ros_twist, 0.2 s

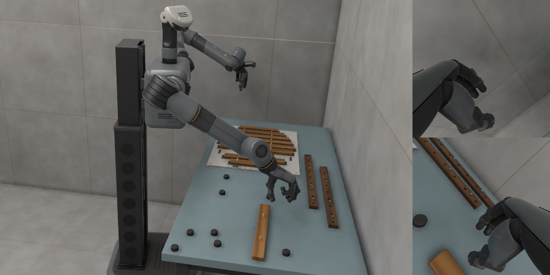R 474 -464 66, 3 0 -100, 99 16 3, 41, tips 17 18 123, 26 75 125, 6 75 125, -13 40 67. L 408 563 168, 0 0 -100, -26 -97 0, 40, tips 17 -18 124, 26 -75 124, 6 -75 125, -13 -40 66. Base. Camera 188 -1777 814, 1 93 -38, 100 0 4

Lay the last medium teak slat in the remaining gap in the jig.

right_twist: {linear: {x: -0.119, y: -0.215, z: -0.002}, angular: {x: 0.01, y: -0.03, z: -0.67}}
right_gripper: {position: 0.040}
right_thumb: {thumb_x: 0.000, thumb_y: 0.000, thumb_z: 0.000}
right_index: {index_x: 0.000, index_y: 0.000, index_z: 0.000}
right_middle: {middle_x: 0.000, middle_y: 0.000, middle_z: 0.000}
right_ring: {ring_x: 0.000, ring_y: 0.000, ring_z: 0.000}
left_twist: {linear: {x: 0.000, y: 0.000, z: 0.000}, angular: {x: 0.00, y: 0.00, z: 0.00}}
left_gripper: {position: 0.040}
left_thumb: {thumb_x: 0.000, thumb_y: 0.000, thumb_z: 0.000}
left_index: {index_x: 0.000, index_y: 0.000, index_z: 0.000}
left_middle: {middle_x: 0.000, middle_y: 0.000, middle_z: 0.000}
left_ring: {ring_x: 0.000, ring_y: 0.000, ring_z: 0.000}
cmd_vel: {linear: {x: 0.000, y: 0.000}, angular: {z: 0.00}}
